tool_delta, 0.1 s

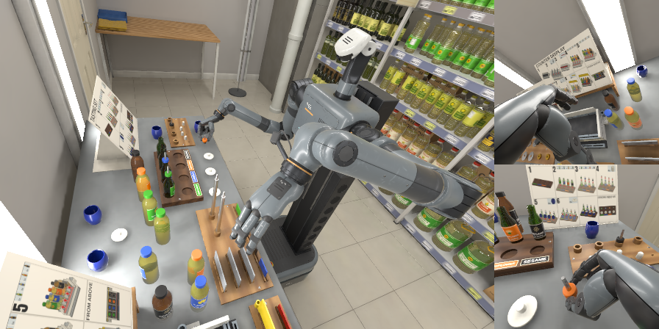R -100 767 1081, 3 82 -57, -99 12 12, 9, tips 17 28 123, 25 63 125, 6 45 64, -14 43 57. L 97 437 320, 0 100 0, 68 0 73, 96, tips 17 13 122, 29 -106 123, 6 -107 125, -18 -107 121. Base. Camera 815, 11 64 76, 99 -17 0

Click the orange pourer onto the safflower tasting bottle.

R497500502499517504491t501511497i499489497m500500500r500500500 L500500500 B500500500
